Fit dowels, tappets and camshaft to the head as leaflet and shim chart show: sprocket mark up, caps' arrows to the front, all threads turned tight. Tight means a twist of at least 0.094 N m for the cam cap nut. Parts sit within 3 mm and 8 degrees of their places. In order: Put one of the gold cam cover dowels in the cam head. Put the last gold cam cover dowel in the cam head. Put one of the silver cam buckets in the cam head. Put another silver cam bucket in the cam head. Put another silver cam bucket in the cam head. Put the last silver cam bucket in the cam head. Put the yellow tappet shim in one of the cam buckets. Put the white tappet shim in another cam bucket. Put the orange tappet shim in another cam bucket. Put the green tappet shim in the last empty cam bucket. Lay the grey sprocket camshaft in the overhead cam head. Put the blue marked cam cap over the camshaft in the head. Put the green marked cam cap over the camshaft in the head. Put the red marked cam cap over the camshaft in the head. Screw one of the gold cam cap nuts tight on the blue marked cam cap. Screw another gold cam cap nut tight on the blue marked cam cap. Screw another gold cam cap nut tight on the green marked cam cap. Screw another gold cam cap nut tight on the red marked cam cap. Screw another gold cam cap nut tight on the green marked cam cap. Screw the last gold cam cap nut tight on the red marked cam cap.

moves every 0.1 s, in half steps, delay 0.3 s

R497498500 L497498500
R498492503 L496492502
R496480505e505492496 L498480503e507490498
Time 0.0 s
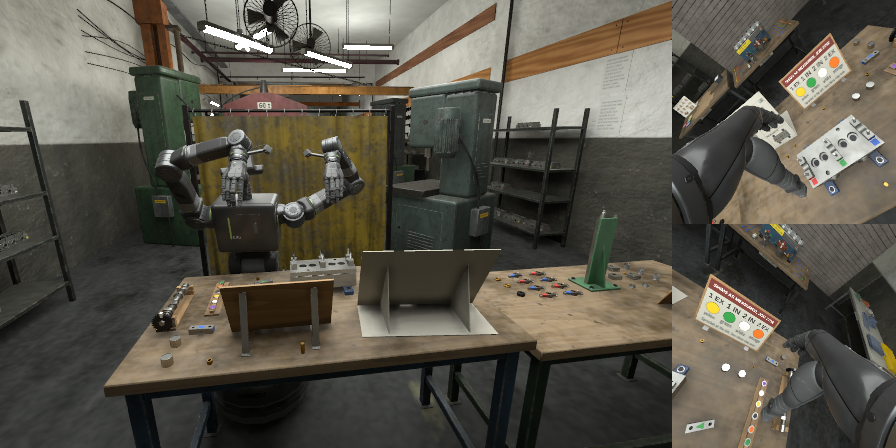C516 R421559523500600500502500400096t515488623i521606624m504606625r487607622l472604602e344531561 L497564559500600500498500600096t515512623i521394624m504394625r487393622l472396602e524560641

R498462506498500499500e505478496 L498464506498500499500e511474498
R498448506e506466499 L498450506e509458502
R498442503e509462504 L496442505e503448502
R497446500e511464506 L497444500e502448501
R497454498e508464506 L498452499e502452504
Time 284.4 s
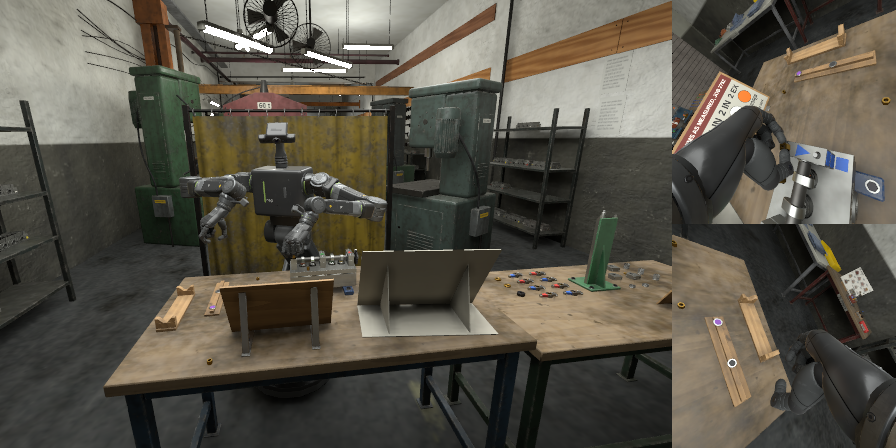C516 R384605547492599508431500427018t517524607i517570608m506543574r490540566l478539560e341559610 L461620541499600500568500573002t516466607i519443608m506455570r490459562l478460556e547583595

Lt500490496i500509496
Lt501490496
Lt498498500i501501500
Lt497501500i503498500
Lt496502500i503497500
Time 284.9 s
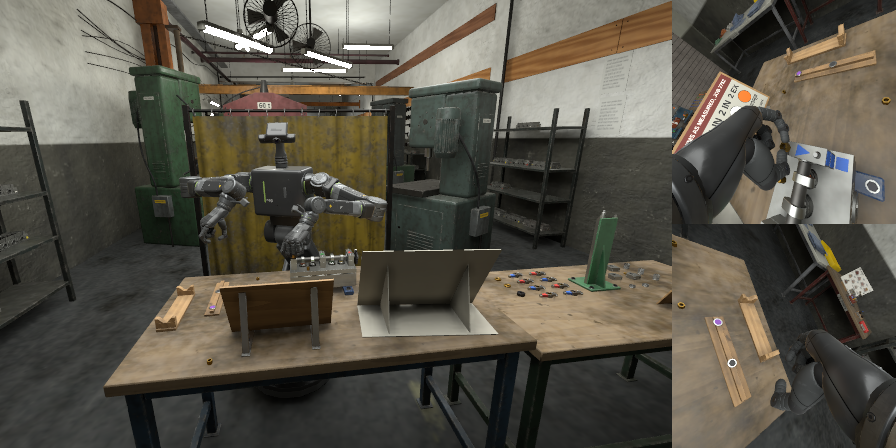C516 R384605547492599508431500427018t517524607i517570608m506543574r490540566l478539560e341559610 L461620541499600500568501573000t511464607i525445608m506455570r490459562l478460556e547583595

Lt499502499i501496499
Lt504502499i497496499
Lt509503500i492496500
Lt510503500i491497500
Lt507500500i494500500
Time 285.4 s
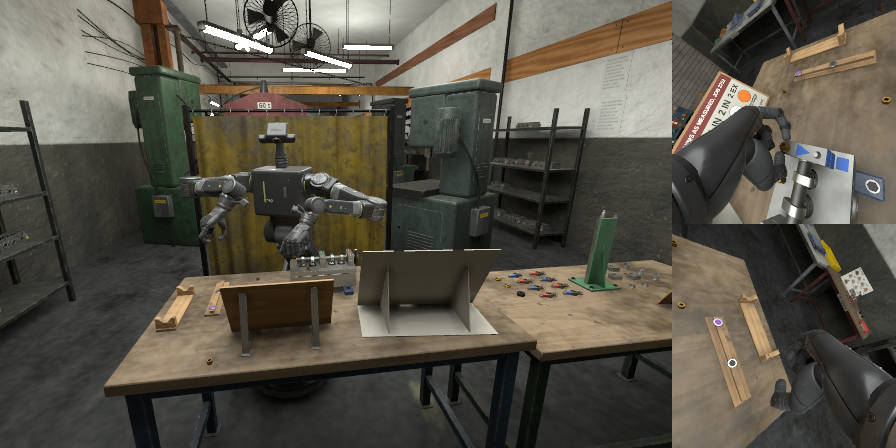C516 R384605547492599508431500427018t517524607i517570608m506543574r490540566l478539560e341559610 L462620540500600500568500573003t508466606i528441608m506455570r490459562l478460556e547583595

Lt504496499i498505499
Lt501492498i501509498
Lt501490497i502510497
Lt499491497
hold
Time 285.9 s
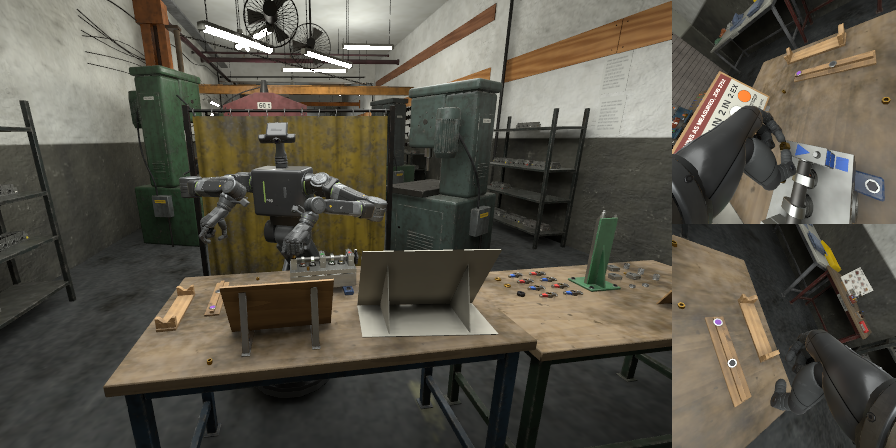C516 R384604547492599508431500427018t517524607i517570608m506543574r490540566l478539560e341559610 L462620541500600500568500573004t519467606i518441607m506455570r490459562l478460556e547583595

Lt498491496
Li502509496
Lt499491496
Lt499490496
Li500509496
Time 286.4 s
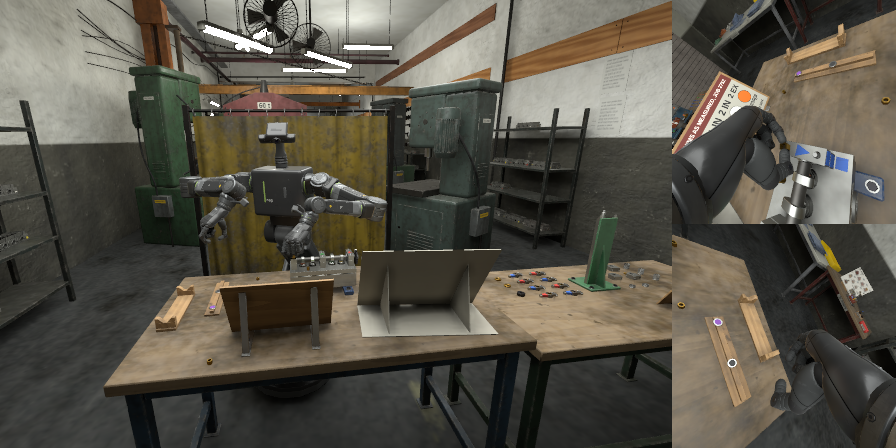C516 R384605547492599508431500427018t517524607i517570608m506543574r490540566l478539560e341559610 L461620541499600500568501573002t515466607i520443608m506455570r490459562l478460556e547583595

Lt500490496
Lt501490496
Lt497499499i503500499
Lt496501499i504497499
hold
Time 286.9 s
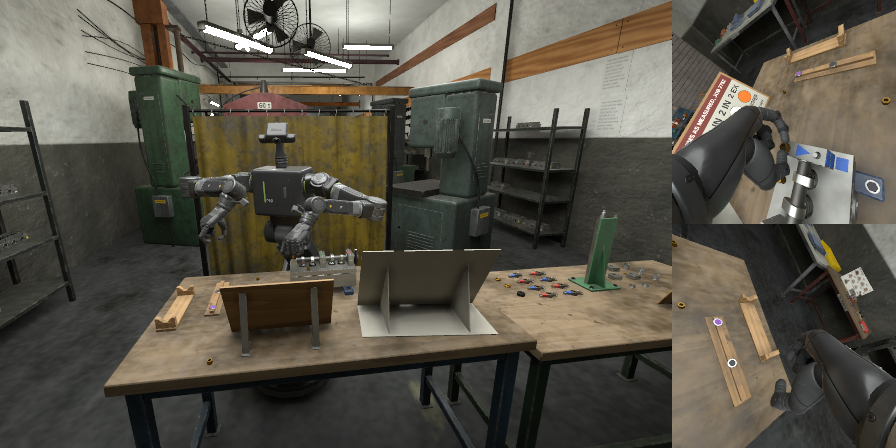C516 R384605547492599508431500427018t517524607i517570608m506543574r490540566l478539560e341559610 L461620541499600500568501573000t511465607i525445608m506455570r490459562l478460556e547583595

Lt502502500i499496500
Lt507503500i494496500
Lt511503500i491496500
Li492498500
Lt505498499i496503499
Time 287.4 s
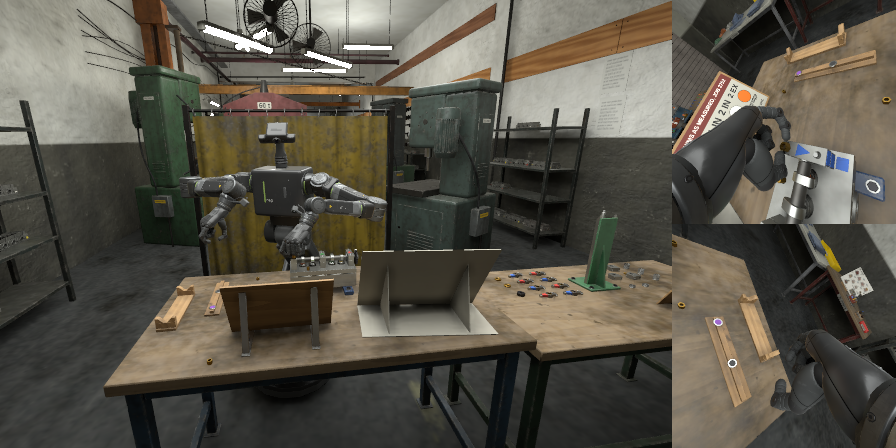C516 R384605547492599508431500427018t517524607i517570608m506543574r490540566l478539560e341559610 L462620540500600500568500573004t511466606i526440607m506455570r490459562l478460556e547583595

Lt502494498i500508498
Lt501491497i502510497
Lt499491498i502509498
Lt498491497i501508497
hold
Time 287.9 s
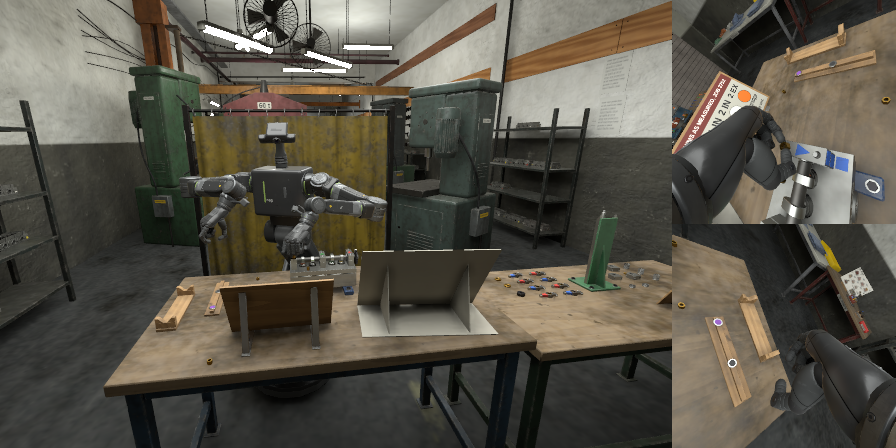C516 R384604547492599508431500427018t517524607i517570608m506543574r490540566l478539560e341559610 L462620540499600500568500573004t519467606i519442607m506455570r490459562l478460556e547583595

Lt499491496i501508496
Lt499491496i502508496
Lt499490496i503509496
hold
Lt500490496
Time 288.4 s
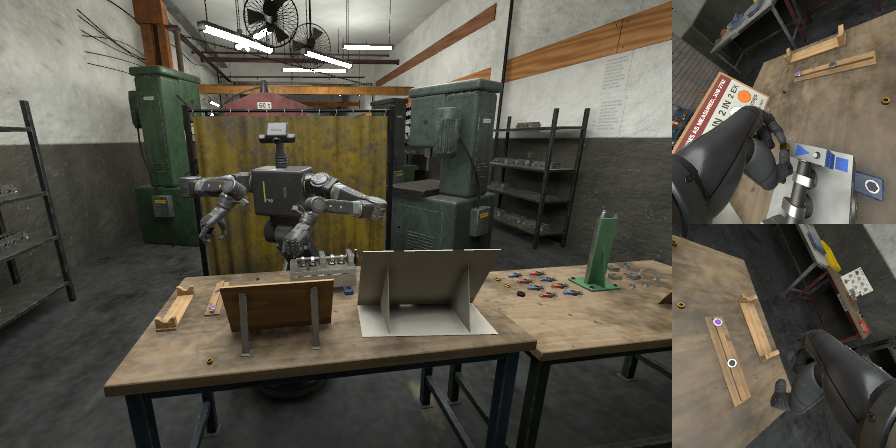C516 R384604547492599508431500427018t517524607i517570608m506543574r490540566l478539560e341559610 L461620541499600500568501573002t515466606i520443608m506455570r490459562l478460556e547583595

Li498508496
Lt497498500i502501500
Lt496501500i504498500
Lt496501500
Lt500502500i501496500
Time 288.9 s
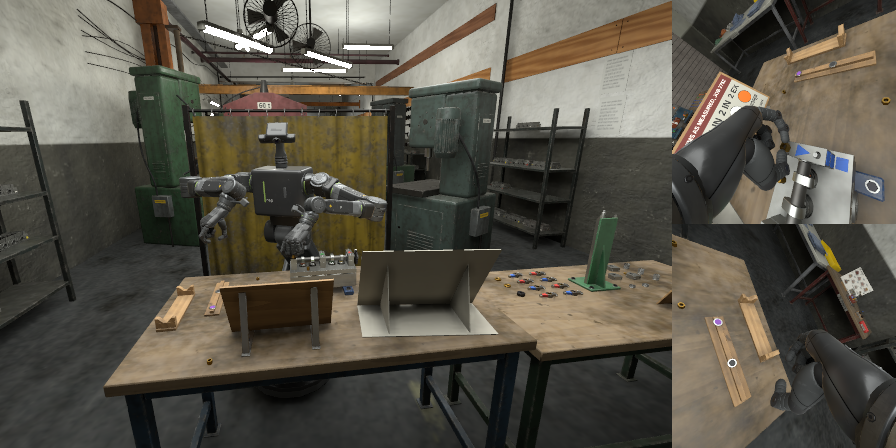C516 R384605547492599508431500427018t517524607i517570608m506543574r490540566l478539560e341559610 L461620541499600500568500573000t510464606i525445608m506455570r490459562l478460556e547583595

Lt505503500i495496500
Lt510503500i492496500
Lt510502500i491497500
Lt506499499i495501499
Lt502495498i498506498
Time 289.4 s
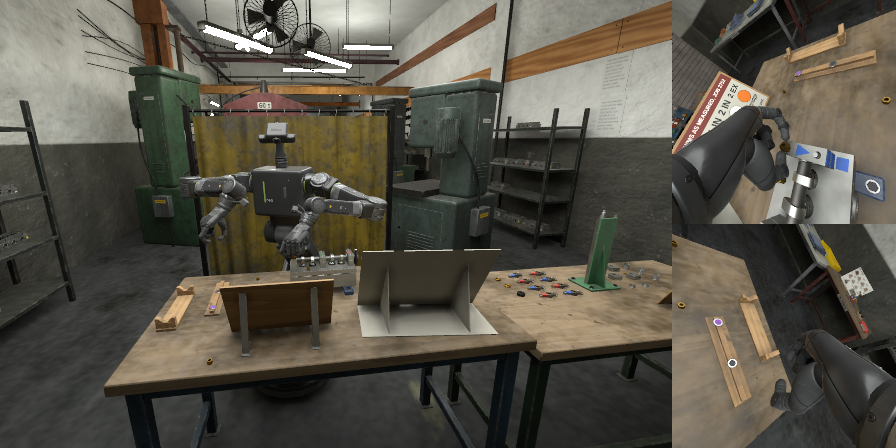C516 R384605547492599508431500427018t517524607i517570608m506543574r490540566l478539560e341559610 L461620540500600500568500573005t513468606i523439608m506455570r490459562l478460556e547583595

Lt501492497i501510497
Lt499491497i502510497
hold
Lt499491497
Lt499491496
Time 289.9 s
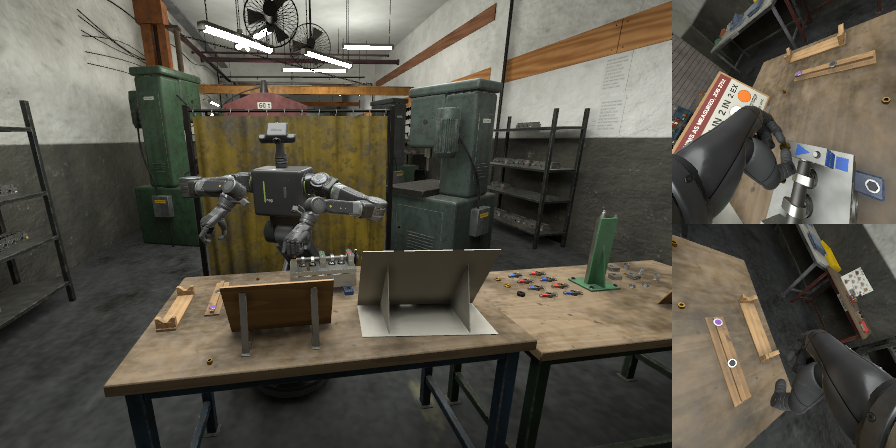C516 R384604547492599508431500427018t517524607i517570608m506543574r490540566l478539560e341559610 L462620540499600500568500573004t518467606i519442608m506455570r490459562l478460556e547583595

L499500502t499490496i502509496
Lt498490496
Lt499490496i502509496
Lt500490496
Lt501489496
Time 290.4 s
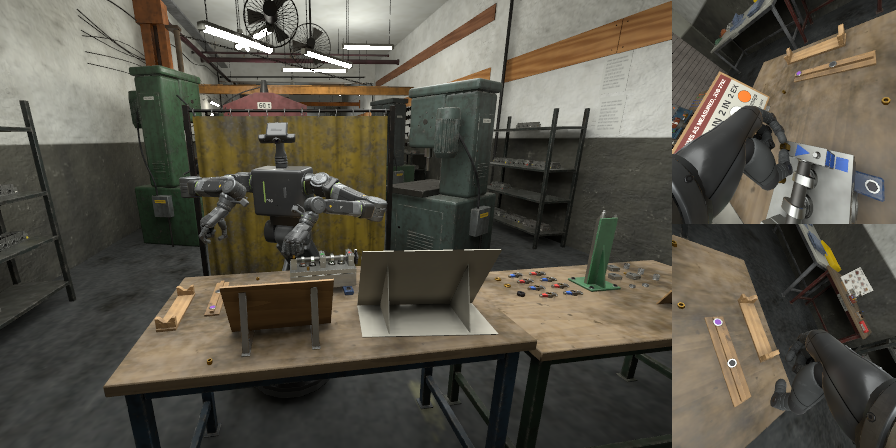C516 R384605547492599508431500427018t517524607i517570608m506543574r490540566l478539560e341559610 L461620540499600500568501573001t513466607i522443608m506455570r490459562l478460556e547583595

Lt498498500i501501500
Lt498500500i503499500
Lt496502500i503497500
Lt498502499
Lt503502499i498496499
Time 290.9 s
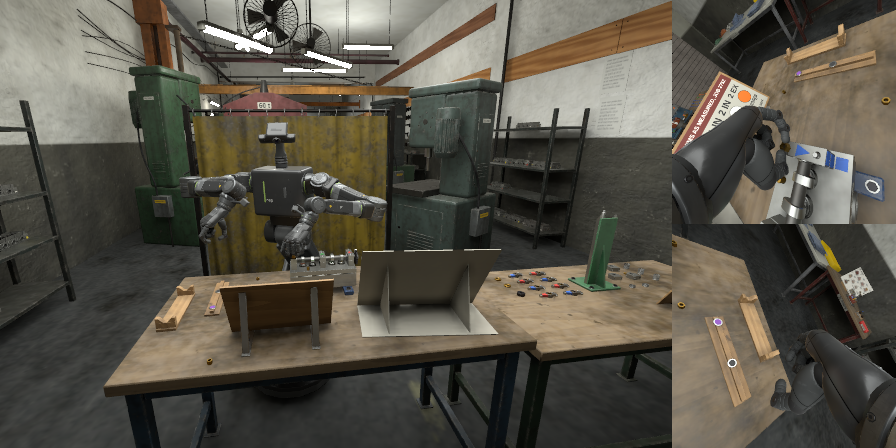C516 R384605547492599508431500427018t517524607i517570608m506543574r490540566l478539560e341559610 L461620541499600500568500573000t510464607i526445608m506455570r490459562l478460556e547583595

Lt508503499i493495499
Lt511503500i491496500
Lt508501500i493499500
Lt504497499i497504499
Lt501493498i500509498
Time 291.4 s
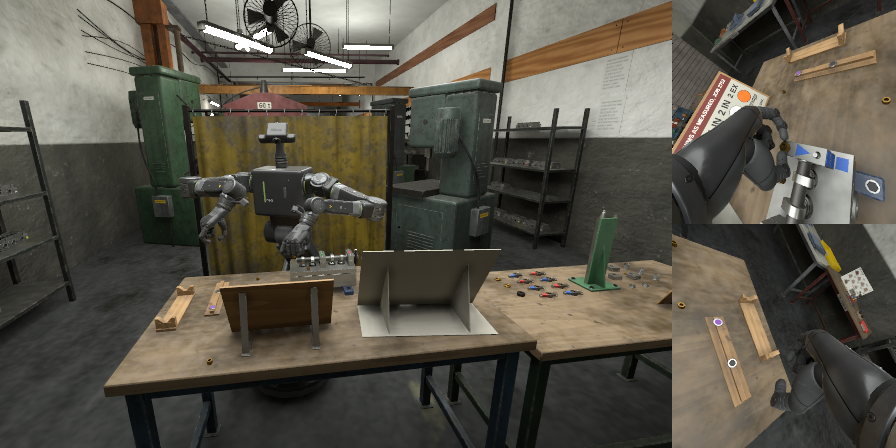C516 R384605547492599508431500427018t517524607i517570608m506543574r490540566l478539560e341559610 L461620540500600500568500573007t515468606i521438607m506455570r490459562l478460556e547583595

Lt500490497i501510497
Lt499491497i502509497
hold
Lt498491496
Li502509496
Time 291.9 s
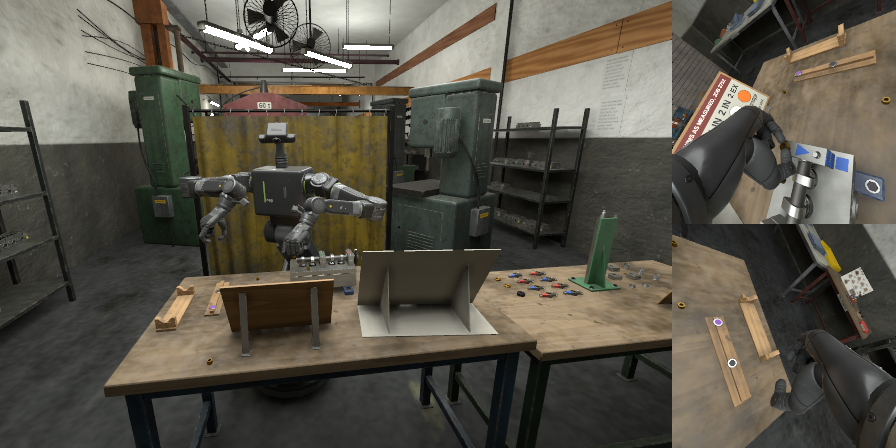C516 R384604547492599508431500427018t517524607i517570608m506543574r490540566l478539560e341559610 L462620541499600500568500573003t518467606i518442608m506455570r490459562l478460556e547583595

Lt499490496
Lt499490496
Li501508496
Lt500489496i501509496
hold
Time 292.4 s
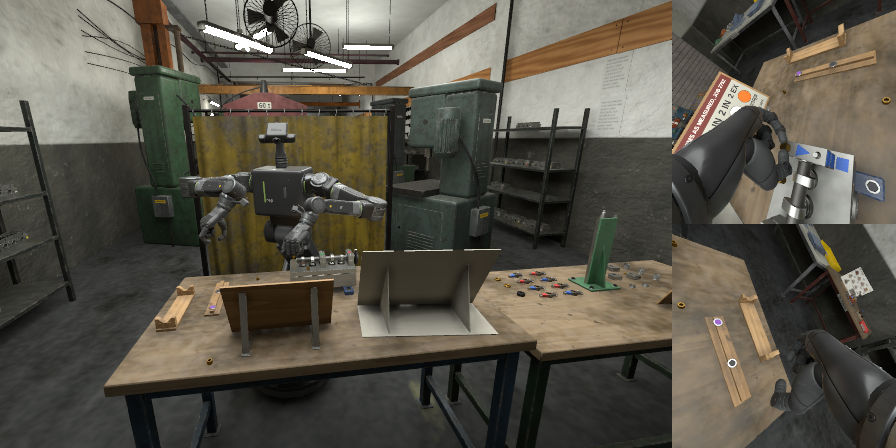C516 R384605547492599508431500427018t517524607i517570608m506543574r490540566l478539560e341559610 L461620540499600500568501573001t513466606i522443608m506455570r490459562l478460556e547583595

Lt498499500i502500500
Lt497502500i502497500
Li502496500
Lt501502500i500495500
Lt506503500i495495500
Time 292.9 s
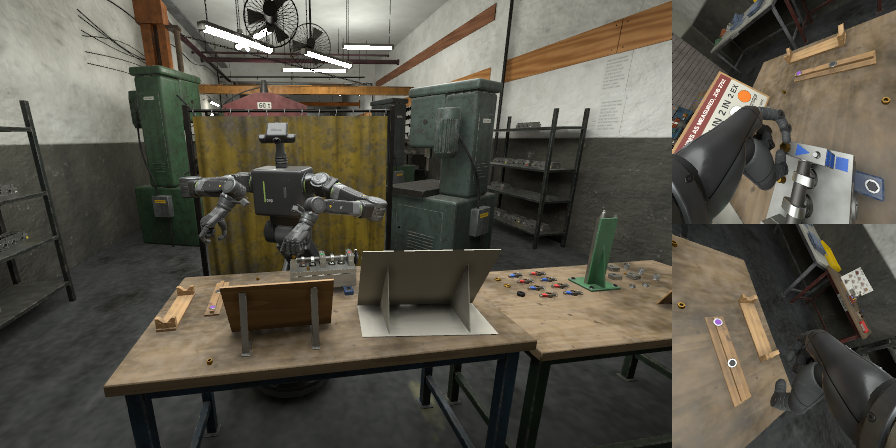C516 R384605547492599508431500427018t517524607i517570608m506543574r490540566l478539560e341559610 L462620541500600500568500573000t509464606i527445608m506455570r490459562l478460556e547583595

Lt509503500i491496500
Lt509502500i491498500
Lt505498499i495502499
Lt502494498i499507498
Lt501491497i502510497
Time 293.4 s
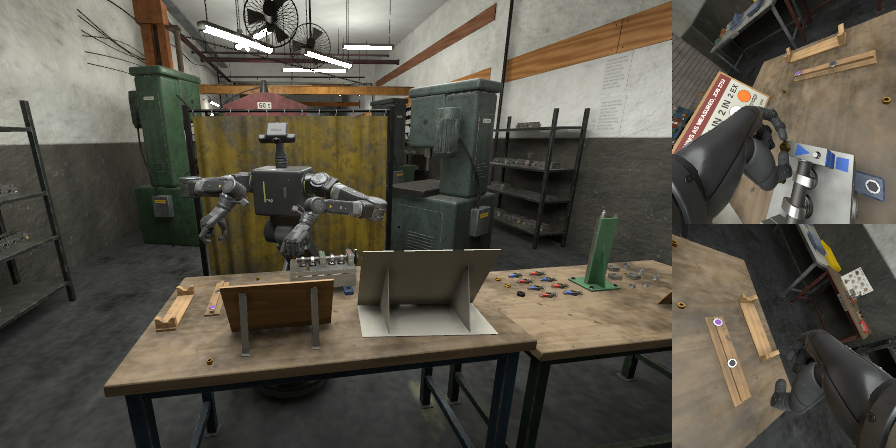C516 R384604547492599508431500427018t517524607i517570608m506543574r490540566l478539560e341559610 L462620540500600500568500573007t516469606i520438608m506455570r490459562l478460556e547583595

Lt499491497i501509497
Li501508497
Lt499491497i502508497
Lt499491496
Lt499491496i503508496
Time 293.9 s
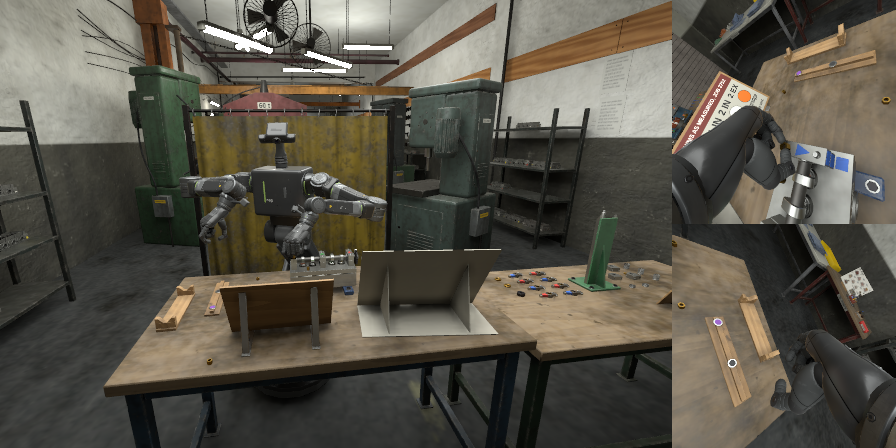C516 R384604547492599508431500427018t517524607i517570608m506543574r490540566l478539560e341559610 L461620541499600500568500573003t517466607i518442608m506455570r490459562l478460556e547583595

Lt499490496
Lt499490496i501509496
hold
Lt500490496i499509496
Lt498498499i502501499
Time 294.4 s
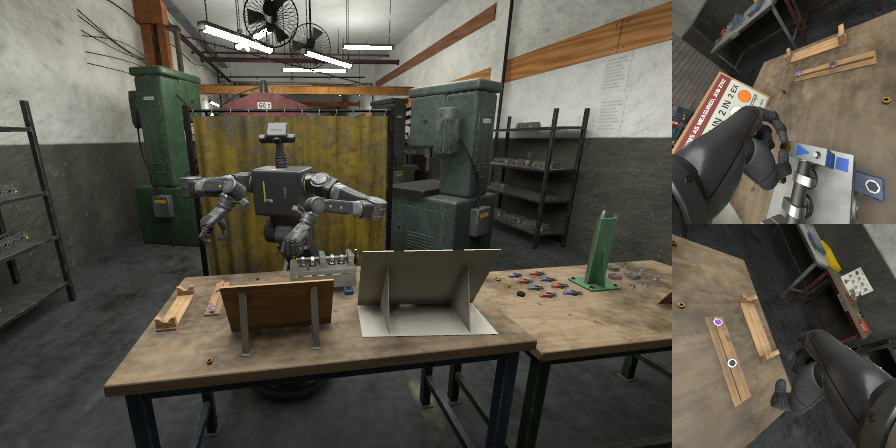C516 R384605547492599508431500427018t517524607i517570608m506543574r490540566l478539560e341559610 L462620541499600500568501573001t513465607i523444608m506455570r490459562l478460556e547583595

Lt496500499i503499499
Lt496501499i503496500
Lt499502500i501496501
Lt505503500i497495500
Lt509503500i492496500
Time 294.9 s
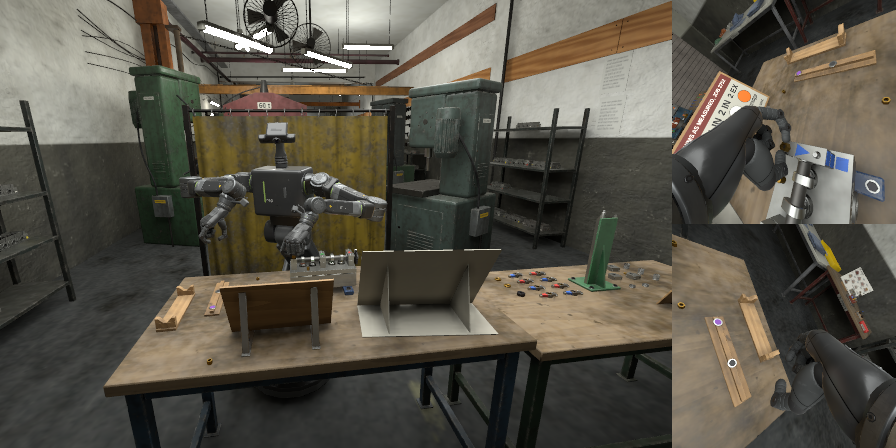C516 R384605547492599508431500427018t517524607i517570608m506543574r490540566l478539560e341559610 L462620540500600500568500573000t508465606i528444607m506455570r490459562l478460556e547584595

Lt510502500i491497500
Lt507500500i494500500
Lt504496499i498505499
Lt501492497i501509497
Lt500490497i501510497
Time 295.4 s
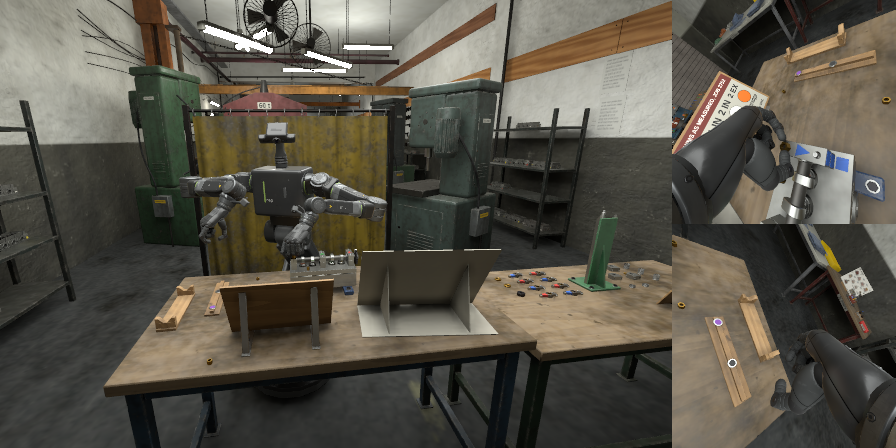C516 R384604547492599508431500427018t517524607i517570608m506543574r490540566l478539560e341559610 L462620540500600500568500573007t517468606i519438608m506455570r490459562l478460556e547583595

Lt498491497
hold
Li502508496
Lt499491496i503508496
hold
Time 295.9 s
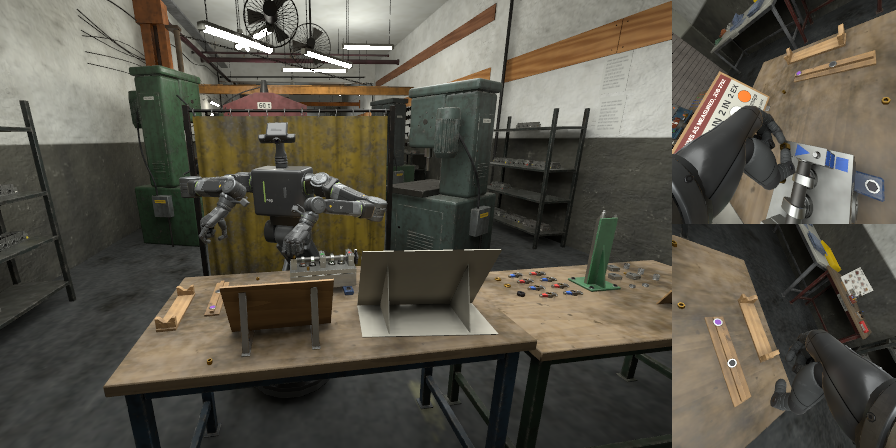C516 R384604547492599508431500427018t517524607i517570608m506543574r490540566l478539560e341559610 L461620541499600500568500573003t517466607i518442608m506455570r490459562l478460556e547583595

Lt499490496i502509496
Lt499490496
Li500509496
Lt501490496
Lt497499500i502500500
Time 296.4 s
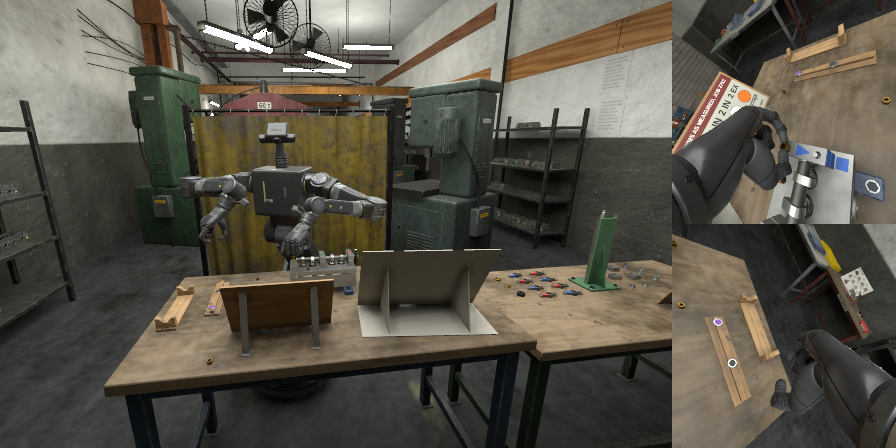C516 R384605547492599508431500427018t517524607i517570608m506543574r490540566l478539560e341559610 L462620541499600500568501573001t513465607i524444608m506455570r490459562l478460556e547583595

Lt496501500i503496500
hold
Lt502503500i499495500
Lt508503499i494496500
Lt510503500i490496500
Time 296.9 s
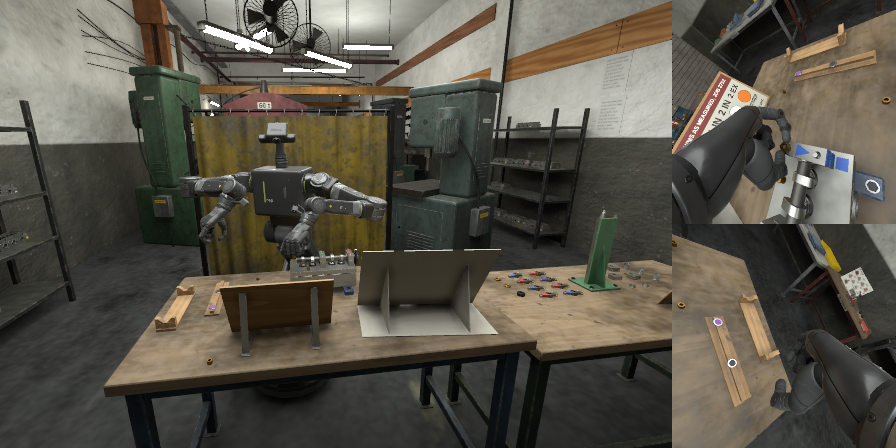C516 R384605547492599508431500427018t517524607i517570608m506543574r490540566l478539560e341559610 L461620540500600500568500573001t507465607i528442608m506455570r490459562l478460556e547584595

Lt508501499i492499499
Lt505498499i496503499
Lt502494498i500508498
Lt501491497i502510497
Lt499491497i502509497
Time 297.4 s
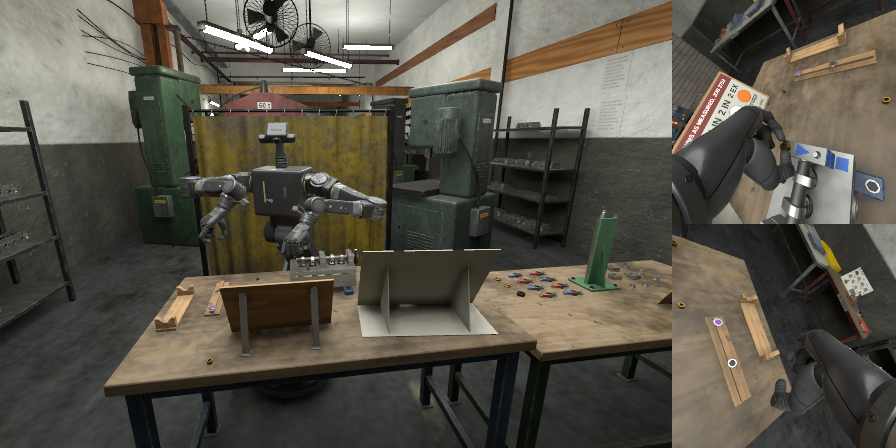C516 R384604547492599508431500427018t517524607i517570608m506543574r490540566l478539560e341559610 L462620541500600500568500573006t518468606i518439607m506455570r490459562l478460556e547583595

hold
Lt498491497
hold
L499500502t499491496i502508496
Lt499490496
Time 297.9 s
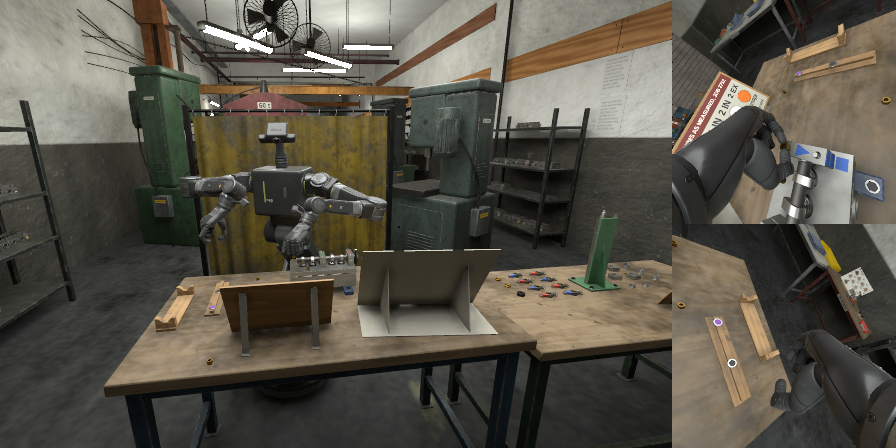C516 R384604547492599508431500427018t517524607i517570608m506543574r490540566l478539560e341559610 L461620541499600500568500573002t516466606i520443608m506455570r490459562l478460556e547583595

Li502509496
Lt499490496
Li499509496
Lt497498500i501501500
Lt497501500i503497500
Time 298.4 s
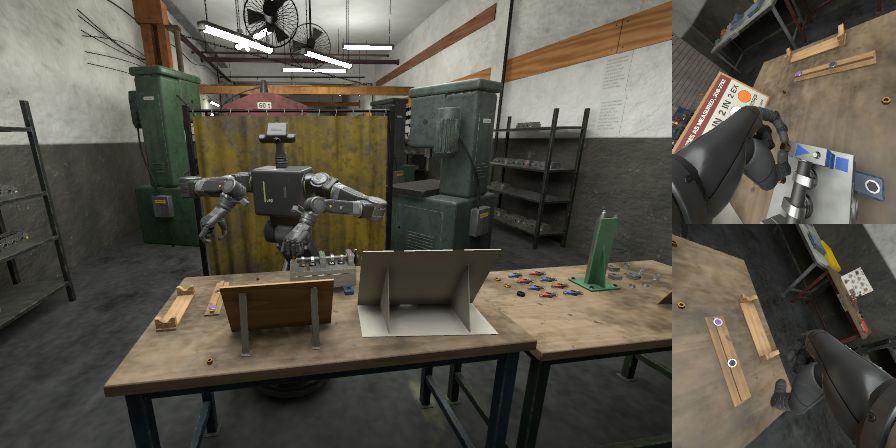C516 R384604547492599508431500427018t517524607i517570608m506543574r490540566l478539560e341559610 L461620541499600500568501573000t512465606i525445608m506455570r490459562l478460556e547583595

Lt497502500i503496500
Lt501502500i501496500
Lt505503500i496496500
Lt509503500i491496500
Lt510502500i491497500
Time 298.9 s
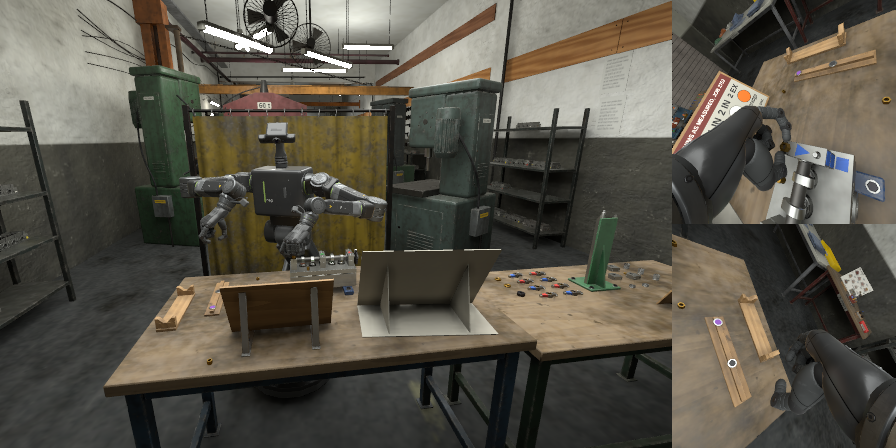C516 R384605547492599508431500427018t517524607i517570608m506543574r490540566l478539560e341559610 L461620540500600500568500573002t508466606i528442608m506455570r490459562l478460556e547584595

Lt506499499i494501499
Lt503495498i499506498
Lt501492497i501510497
Lt499491497i502510497
hold
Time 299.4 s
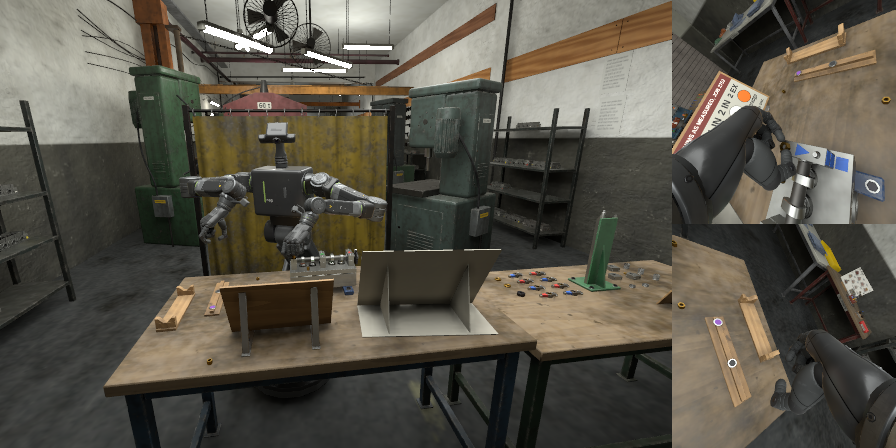C516 R384604547492599508431500427018t517524607i517570608m506543574r490540566l478539560e341559610 L462620541500600500568500573005t519468606i518440607m506455570r490459562l478460556e547584595

Lt499491497
Lt499491496
Lt499491496i502508496
Lt499490496
Lt499490496i502509496
